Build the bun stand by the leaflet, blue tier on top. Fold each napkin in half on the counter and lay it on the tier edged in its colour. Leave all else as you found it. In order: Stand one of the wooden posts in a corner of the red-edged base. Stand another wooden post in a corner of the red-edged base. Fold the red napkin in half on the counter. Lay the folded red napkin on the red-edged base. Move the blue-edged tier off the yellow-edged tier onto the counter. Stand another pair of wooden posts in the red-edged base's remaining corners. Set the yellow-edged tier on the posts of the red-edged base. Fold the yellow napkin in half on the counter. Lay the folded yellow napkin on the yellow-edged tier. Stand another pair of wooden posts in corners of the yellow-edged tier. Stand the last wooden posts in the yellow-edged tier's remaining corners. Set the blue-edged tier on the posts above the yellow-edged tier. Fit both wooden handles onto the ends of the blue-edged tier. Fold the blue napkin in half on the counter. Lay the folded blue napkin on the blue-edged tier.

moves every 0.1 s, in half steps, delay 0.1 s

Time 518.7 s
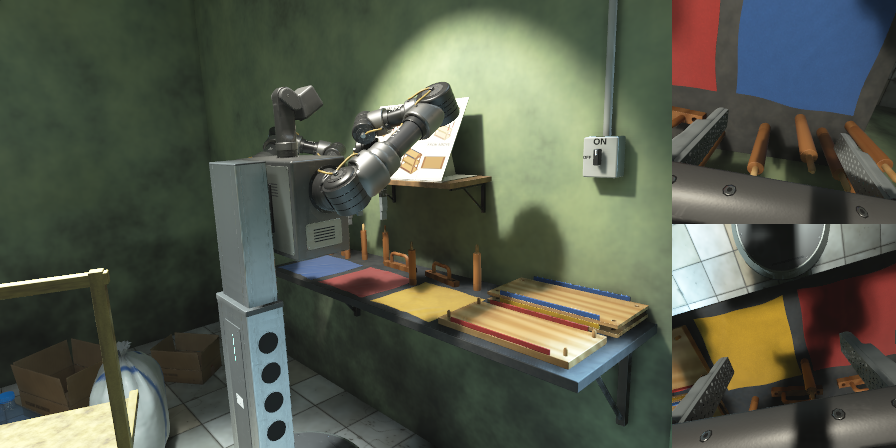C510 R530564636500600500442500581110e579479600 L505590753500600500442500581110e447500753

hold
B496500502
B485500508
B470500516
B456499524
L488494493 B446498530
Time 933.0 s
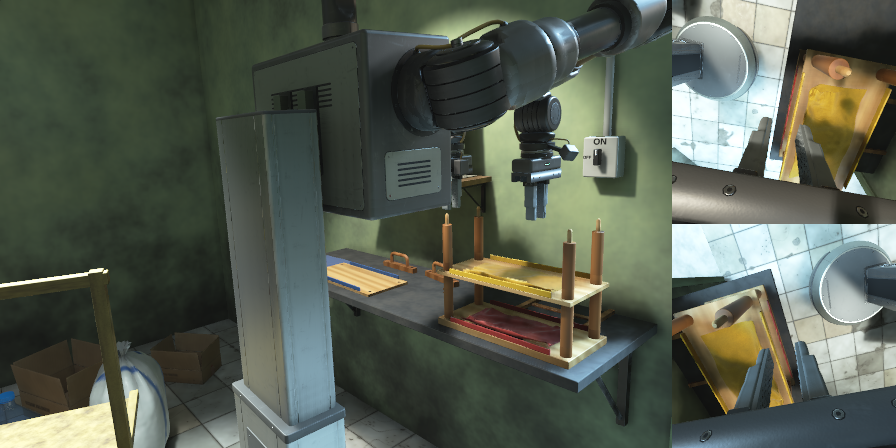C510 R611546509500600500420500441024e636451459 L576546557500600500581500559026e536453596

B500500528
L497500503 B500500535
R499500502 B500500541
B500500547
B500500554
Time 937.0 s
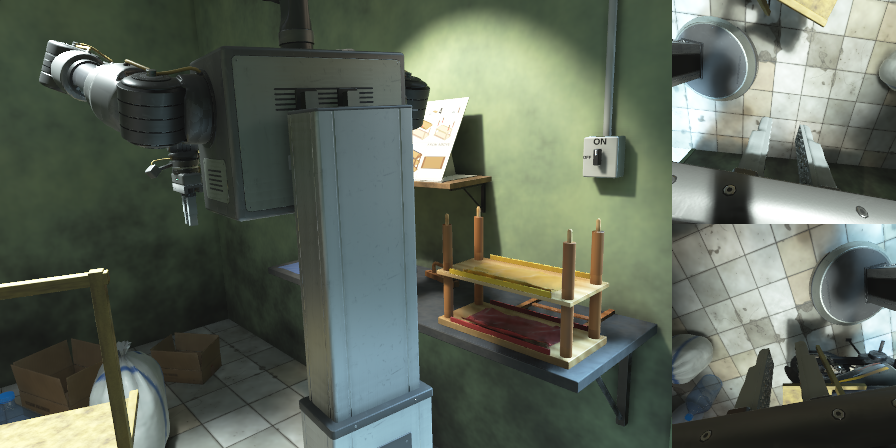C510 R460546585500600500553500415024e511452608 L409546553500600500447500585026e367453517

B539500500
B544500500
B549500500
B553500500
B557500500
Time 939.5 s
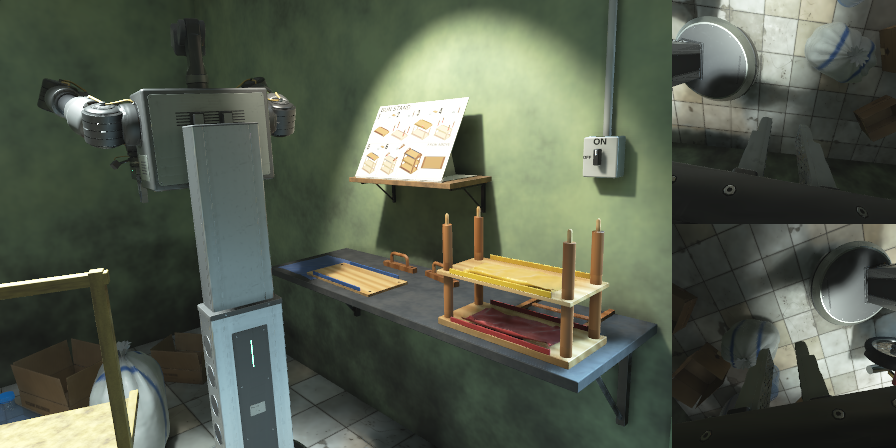C510 R376546719500600500553500415024e428452739 L325546687500600500447500585026e284453649

B528500500
B523500500
B516500500
L501498498 B510500500
hold
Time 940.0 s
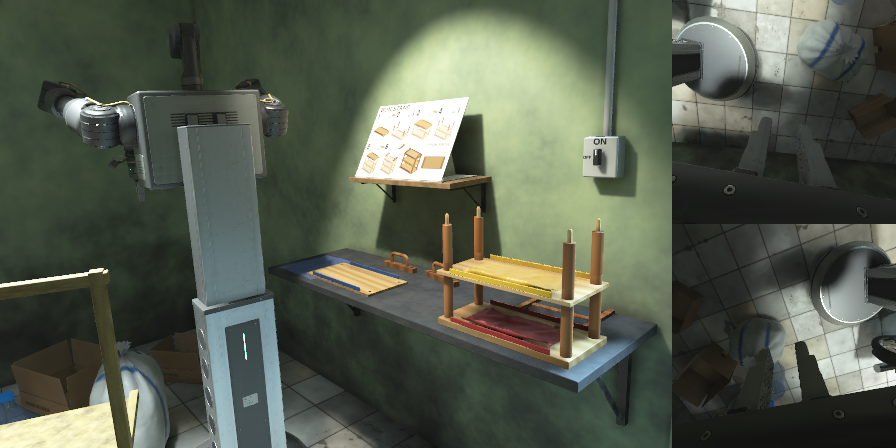C510 R371546727501600500553500415024e422452748 L320546695500600500447500585026e278453658

B501500497
B500500490
B500500482
B500500475
B500500468
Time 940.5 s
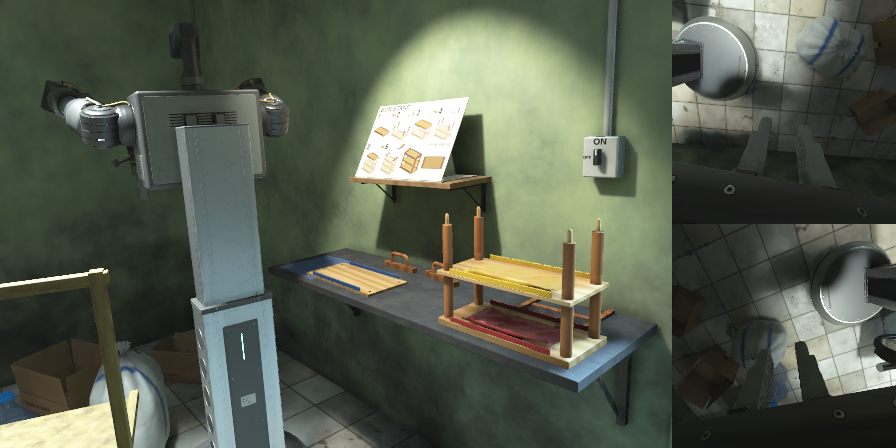C510 R376546728500600500549500413024e428451747 L324546699500600500451500587026e280453664

L503500503 B500500462
R504500499 B500500455
B500500449
B499500443
R502500501500502500500 B499500438
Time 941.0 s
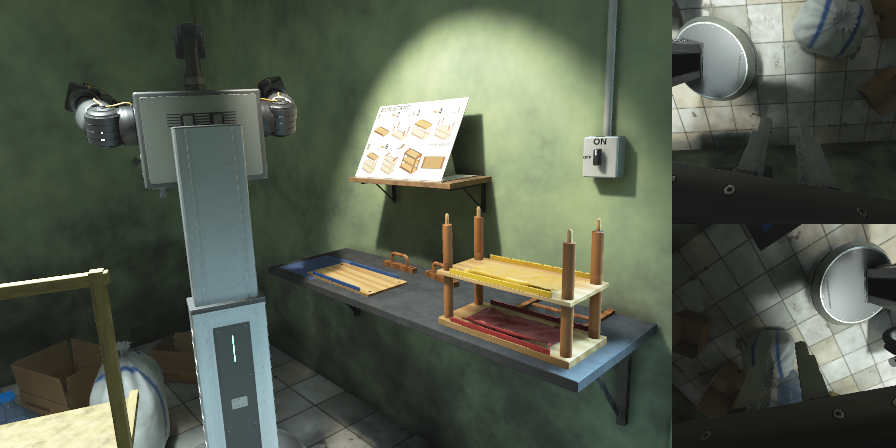C510 R397546731500600500534500406024e451452742 L340546712500600500467500594026e291453685

B500500433
L502500499 B501500429
B500500426
L502500499 B500500421
R501498498 B500500419
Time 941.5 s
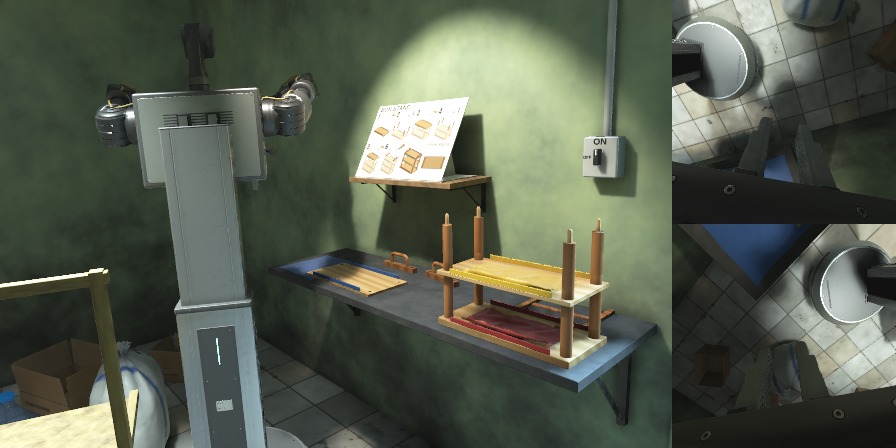C510 R428546730501600500506500400024e484452725 L369546726500600500493500600026e314453713

B500500417
B500500415
B500500414
R499500498 B500500412
B500500414
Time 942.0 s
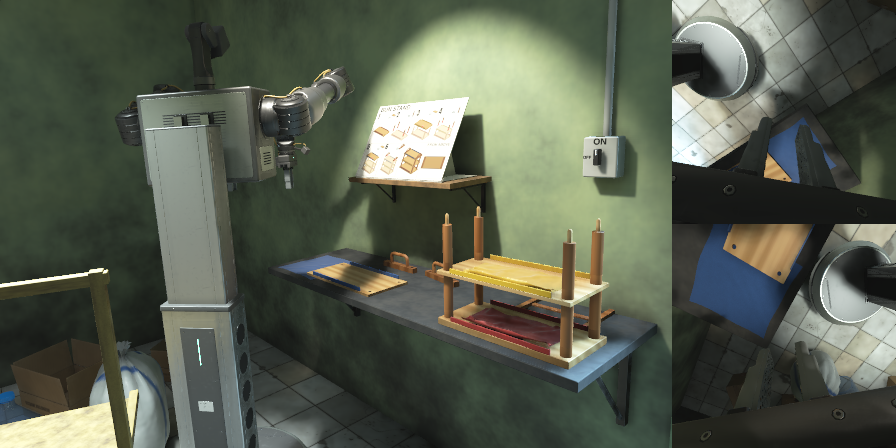C510 R467546716500600500472500404024e515452696 L409546732500600500527500596026e350453737

B500500414
B500500416
B500500418
B500500421
B500500425
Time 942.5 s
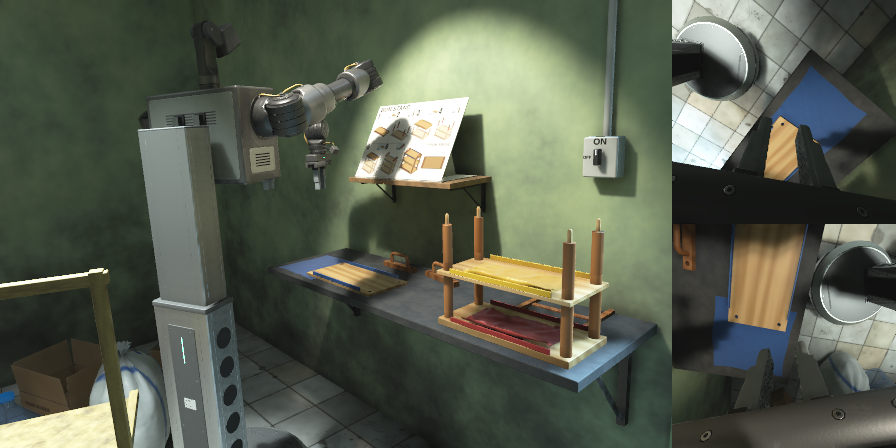C510 R495546693500600500445500417024e535452659 L445546726500600500555500583026e390453749

B500500429
B500500433
B500500437
B500500444
B500500449
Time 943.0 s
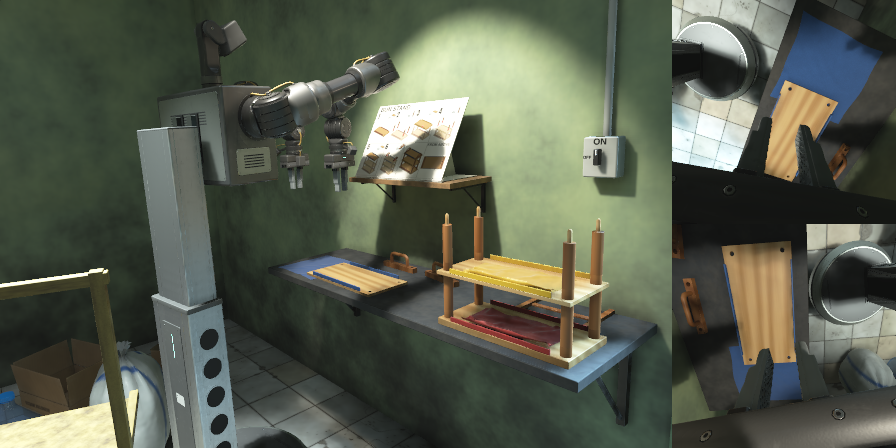C510 R510546672500600500428500430024e542452627 L468546715500600500572500570026e423453749

B500500455
R499500502 B500500461
B500500468
L497500503 B500500476
B500500483
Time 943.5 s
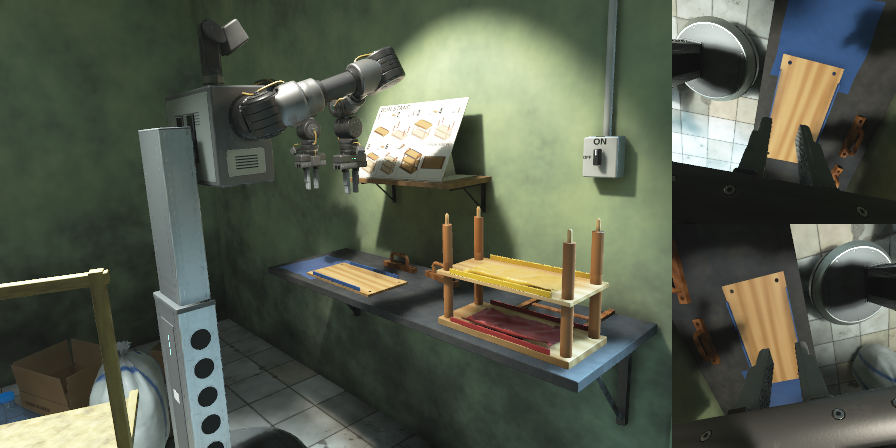C510 R517546657500600500419500441024e543452609 L482546706500600500581500559026e441453745

R497498503 B500500490
hold
hold
hold
hold
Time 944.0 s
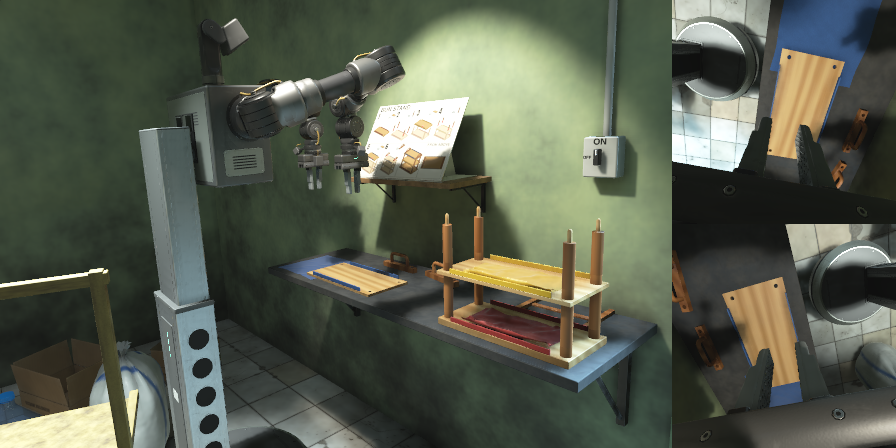C510 R517546656500600500418500442024e542452607 L483546705500600500581500558026e443453745

hold
hold
R500508500e500508500 L500506500e500508500
R500518500e500518500 L500518500e500518500
R500530500e500530500 L500530500e500530500
R500540500e500540500 L500540500e500540500
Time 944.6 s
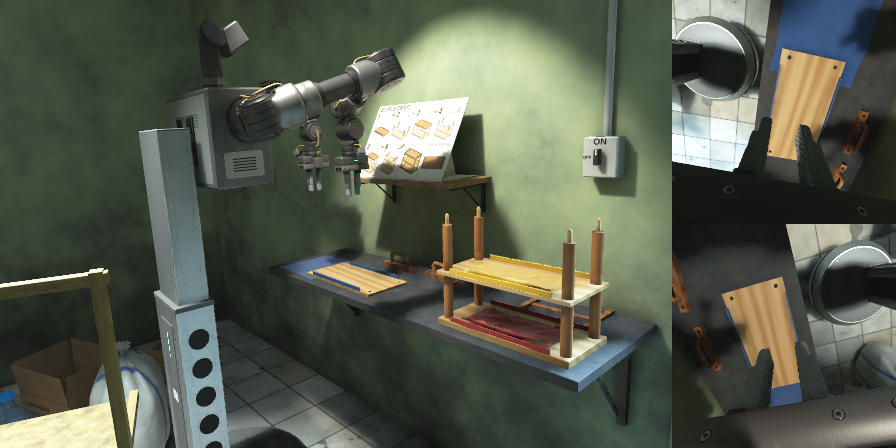C510 R517549656500600500418500442024e542455607 L483549705500600500581500558026e443456745

R500550500e501550502 L500550500e500550500
R500558500e502556501 L500558500e502556501
R500552500e501550502 L500554500e502550501
R500546500e500546500 L500546500e502546499
R500542500e500544500 L500542500e500542500
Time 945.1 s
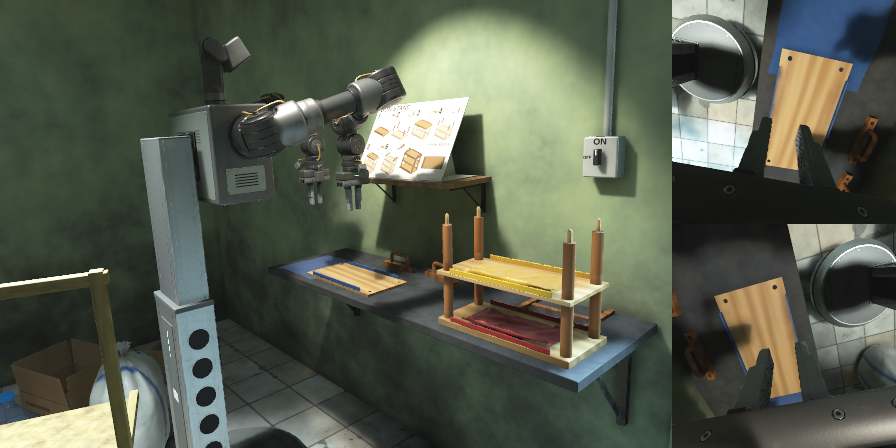C510 R517562656500600500418500442024e543468607 L483563705500600500581500558026e443469745

R499540498e500542500 L499540498e500540500
R499538498e500538500 L499538498e500538500
R500538500e500538500 L500538500e500540500
R500538500e500540500 L498538501e498540501
R500542500e500542500 L498542501e498542501
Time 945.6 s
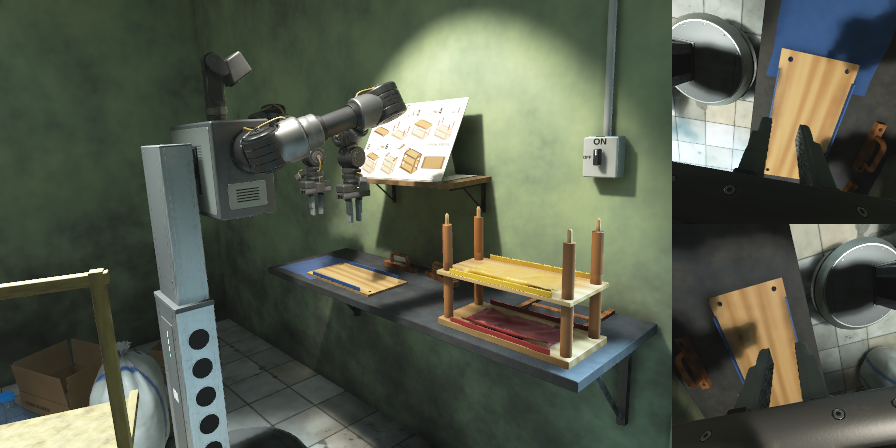C510 R517572656500600500418500442024e543478607 L483573705500600500581500558026e443479745

R498544501e500544500 L500544500e500542500
R498546501e500544500 L500544500e500544500
R500544500e500544500 L500542500e500544500
R500542500e500542500 L500542500e500542500
R500538500e499540498 L500540500e500540500
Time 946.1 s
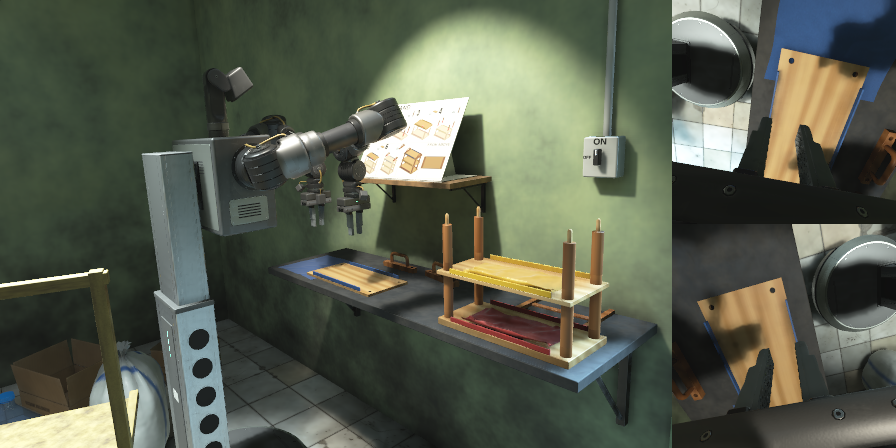C510 R517584656500600500418500442024e543489607 L483584705500600500581500558026e443490745

R500540500e500542500 L500540500e500542500
R500542500e500542500 L499540498e500542500
R500542500e500542500 L500542500e500542500
R500536500e499538498 L500538500e498538499
R499526498e499530496 L500528500e496532499
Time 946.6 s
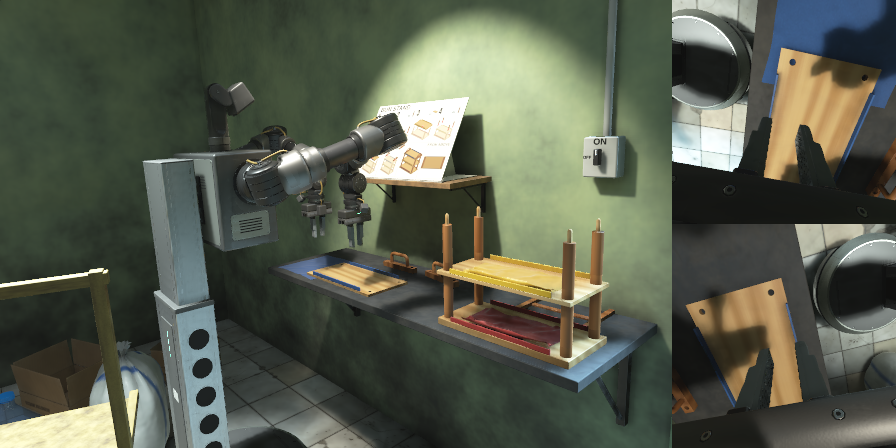C510 R517594656500600500418500442024e542499607 L483594705500600500581500558026e443501745

R500514500 L500514500
hold
hold
L498502499
hold
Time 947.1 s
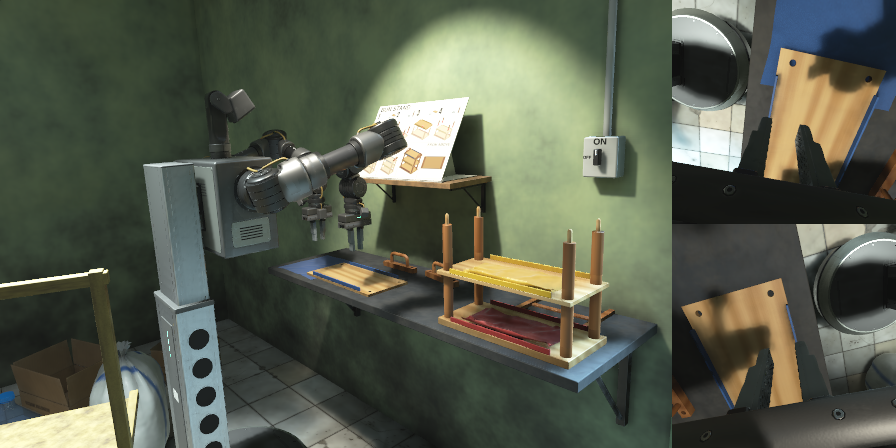C510 R517596656500600500418500442024e542501607 L483596705500600500581500558026e443503745

hold
R498514499 L498514499500500500497
R495528497500498500500 L495528497
R493548498 L493548496500498500500
R493560498500498500497 L490560494
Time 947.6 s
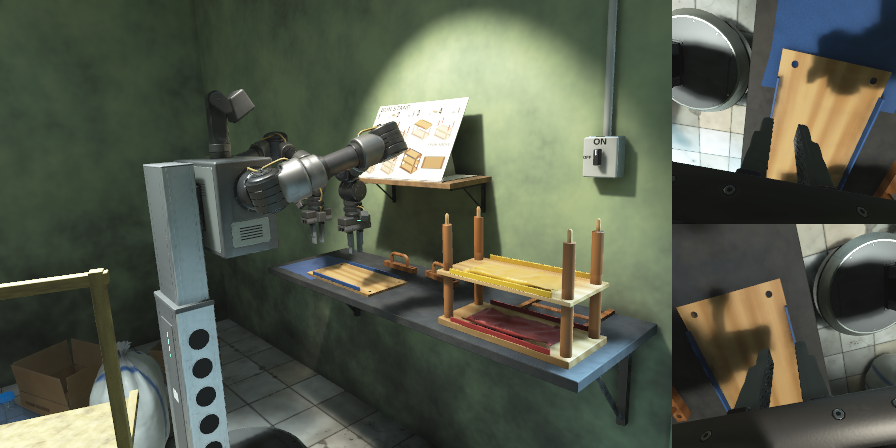C510 R516602656500600499419500441024e543505608 L481603704500600500581500559023e444507745

R493568496500498500497 L488566493500496500500
R493568496502496499500 L488566493
R493564496 L490562492500498500500
R493558498 L492558494
R498552499e497534513 L495550497e508534498
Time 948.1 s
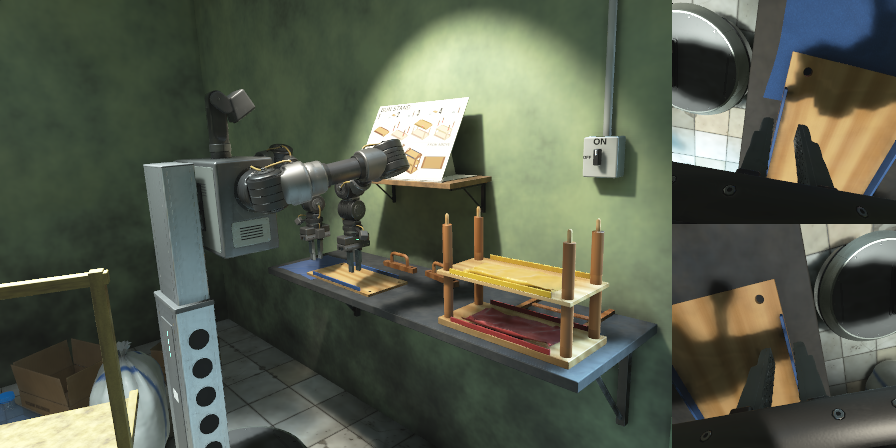C510 R515619655500600500420500440021e544518611 L479618703500600500580500560023e447520746

R500544500 L498544501e507528496
R500534500 L498536501
R498524499 L500526500
R498514501
L500504500
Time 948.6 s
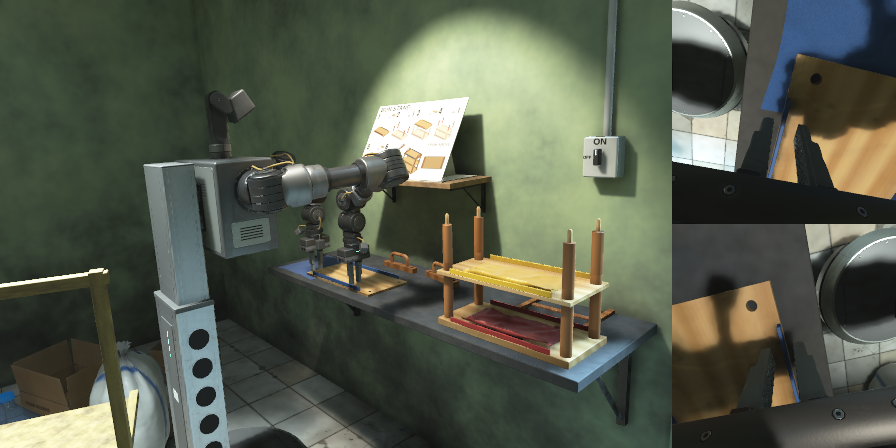C510 R515625655500600500420500440021e544524613 L479625703500600500580500560023e448525745

R500500500
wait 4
L502500499
hold
hold
hold
R500504500 L500502500500500500497
R500508500500500500497 L500508500500500500495
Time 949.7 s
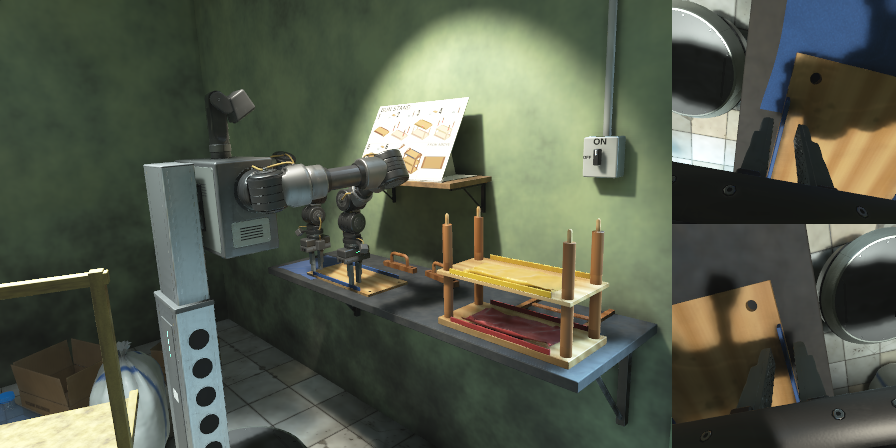C510 R515625655500600500420500440021e544524613 L479625703500600500580500560023e448525745

R500514500 L499514498
R499518498 L498518499
R499520498500500500496 L498520501
R500520500 L498520501
R500516500 L500516500
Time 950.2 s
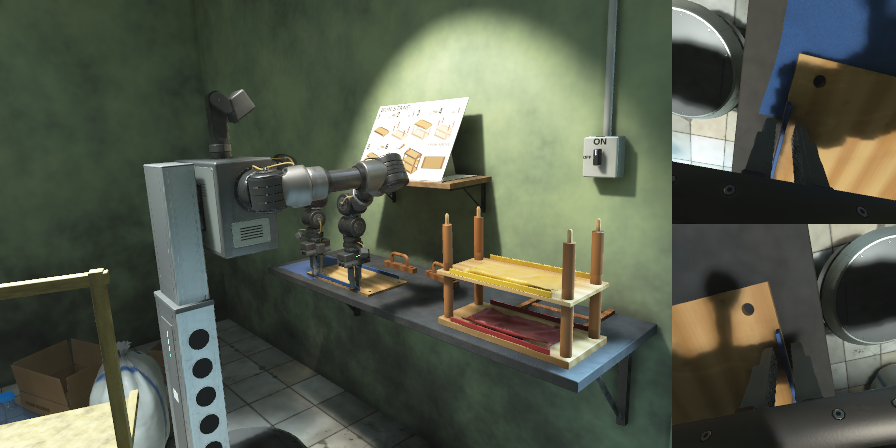C510 R515630655500600500420500440017e544527613 L479630703500600500580500560018e449529745

R500512500 L500510500500500500497
L500506500
hold
hold
R500502500
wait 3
R500502500498500501484 L499502498500500500485
hold
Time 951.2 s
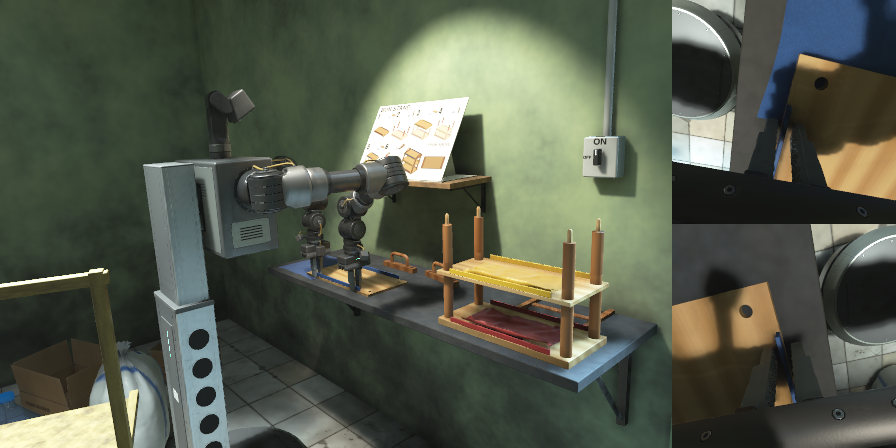C510 R515631655500600500420500440017e544529613 L479631703500600500580500560015e449530745

hold
hold
hold
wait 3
R500498500 L501498502
R500494500 L501494502
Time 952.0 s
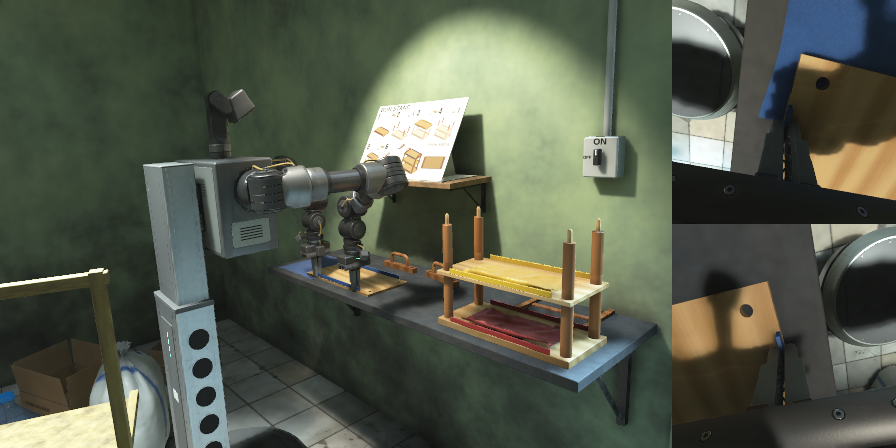C510 R515631655500600500420500440004e544529614 L479631703500600500580500560004e449530745

R500488500500500500500 L500488500
R500482500 L500482500
R499478498 L500478500
R499478498 L500476500
R500470500 L500470500
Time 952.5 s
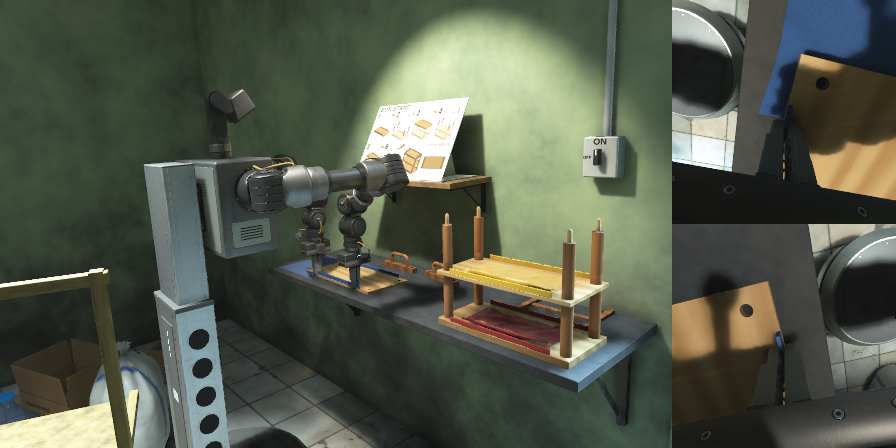C510 R514628655500600499420499440004e544526613 L479628703499600500580501560004e449527745

R502462501 L502462501
R502450501 L503450503
R502444501502502499500 L505444503e492452502
R504440501 L505440503501502498500e493448498
R504440501 L507440504e490450501
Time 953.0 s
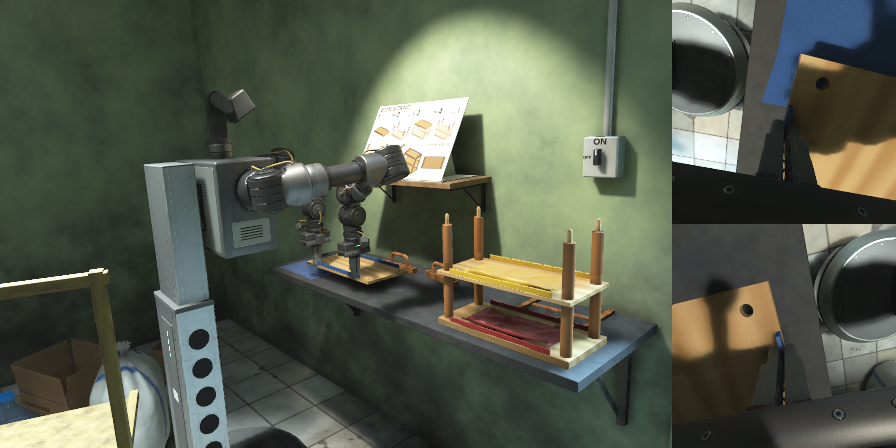C510 R515615656500600500420499440004e544517611 L480615703500600500580500560004e447517745

R504440501 L505440505e488454501
R502440501 L505440505e487456499
R503440503502502499500 L505440505e485456500
R504440501 L505442505499502498500e487458497
R504450501 L505452503
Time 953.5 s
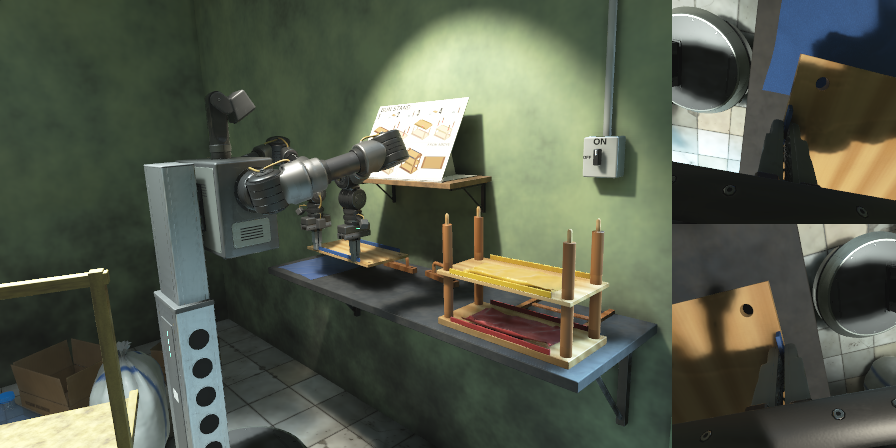C510 R516602656500600500419499441004e543506608 L481602704500600500581500559004e444506745

R502464501 L502464501
R500482500 L501480502
hold
hold
hold
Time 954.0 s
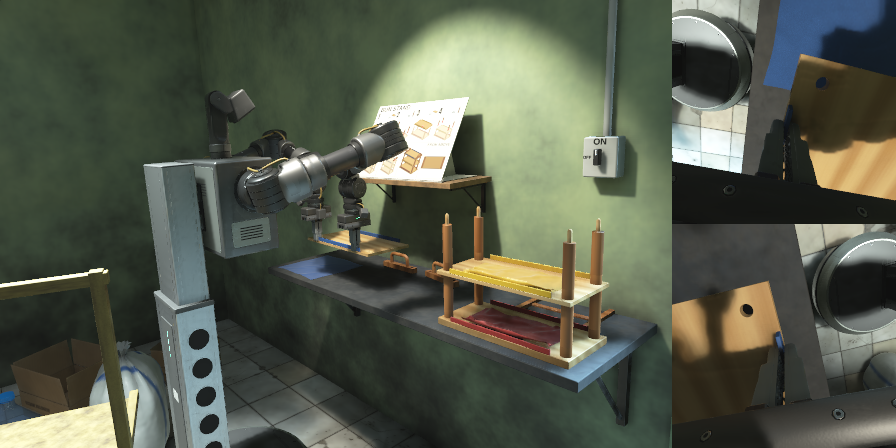C510 R516596656499600500419499442004e543503606 L482596704499600500581500558004e443503745

R495498495 L495498495
R489498491 L487498491
R481498484e496490499 L479498485
R476496480501500498500 L474498482501500498500
R471496479 L471496479
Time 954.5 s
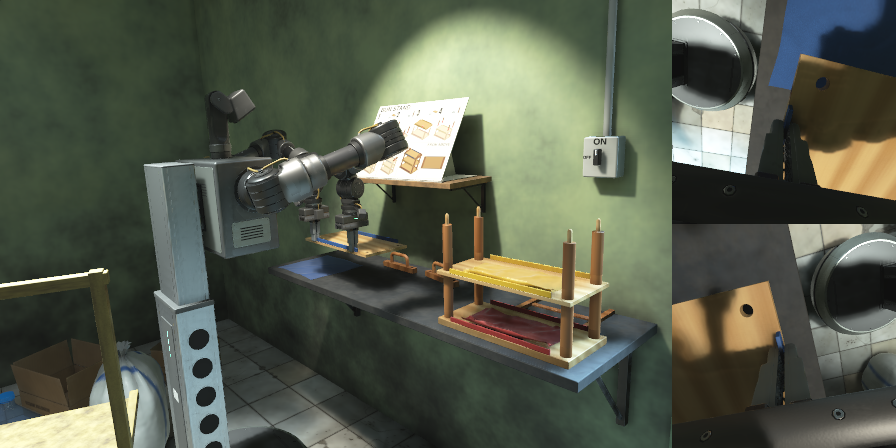C510 R513596654500600500419500442004e542501606 L478596702500600500581500559004e443503745

R471496479 L472496481
R477498484 L477498484
R484498488 L484498488
R492498494 L490498492
R497498497
